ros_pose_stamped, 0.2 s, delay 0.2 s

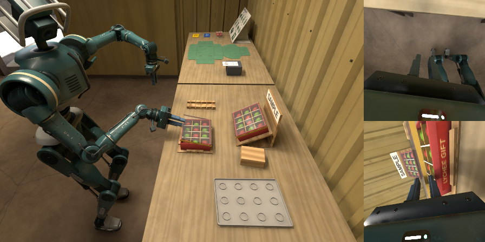R 587 -37 82, 95 -7 -31, -31 3 -95, 22. L 419 297 140, -1 -1 -100, -24 -97 1, 20. Base. Camera 617 -860 746, -3 78 -62, 100 1 -4
right_pose: {position: {x: 0.5874, y: -0.0370, z: 0.0818}, orientation: {x: -0.550, y: 0.594, z: -0.428, w: 0.401}}
right_gripper: {position: 0.0219}
left_pose: {position: {x: 0.4189, y: 0.2970, z: 0.1401}, orientation: {x: 0.992, y: -0.123, z: -0.003, w: 0.004}}
left_gripper: {position: 0.0198}
base: {forward: 0.0000, left: 0.0000, turn_left: 0.000}

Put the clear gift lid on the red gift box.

right_pose: {position: {x: 0.5823, y: -0.0364, z: 0.0762}, orientation: {x: -0.553, y: 0.597, z: -0.424, w: 0.398}}
left_pose: {position: {x: 0.4192, y: 0.2970, z: 0.1399}, orientation: {x: 0.992, y: -0.123, z: -0.003, w: 0.004}}
base: {forward: 0.0001, left: -0.0001, turn_left: 0.000}
